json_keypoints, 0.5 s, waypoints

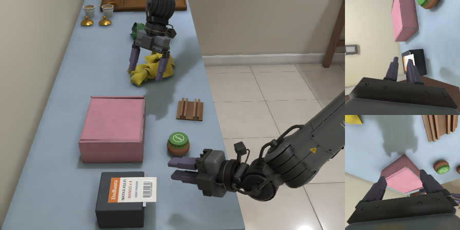R 375 -42 159, 19 38 -91, -94 33 -5, 90. L 220 330 137, 89 -30 -34, -27 25 -93, 25. Base. Camera 147 880 754, 12 -77 -63, -99 -16 1
{"right": {"points": [352.9, -87.4, 267.8, 426.9, -60.3, 161.9, 323.3, -23.8, 155.9]}, "left": {"points": [112.4, 365.6, 177.0, 213.7, 335.8, 115.7, 225.7, 324.6, 157.3]}, "base": [0.0, 0.0, 0.000]}

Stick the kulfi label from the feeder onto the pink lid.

{"right": {"points": [353.0, -87.3, 267.7, 427.0, -60.2, 161.8, 323.3, -23.8, 155.8]}, "left": {"points": [105.0, 418.0, 117.2, 212.0, 377.7, 74.6, 220.7, 379.3, 118.5]}, "base": [0.0, 0.1, 0.000]}
